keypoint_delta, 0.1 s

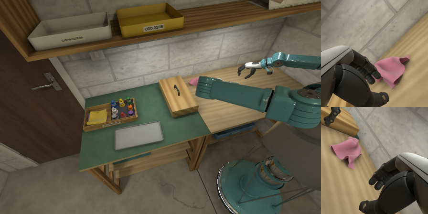R 573 680 887, -19 97 14, -79 -24 57, 35, tips 15 22 125, 21 72 126, 4 72 126. L 346 710 788, -8 94 33, 19 34 -92, 29, tips 15 -25 124, 21 -69 125, 4 -69 125. Base. Camera 1609, -4 75 66, 100 6 0

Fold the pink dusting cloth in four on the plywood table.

R498502499501500497492497499t500500500i500500500m500500500 L496506501498497510496498500t500500500i500500500m500500500 B500500500
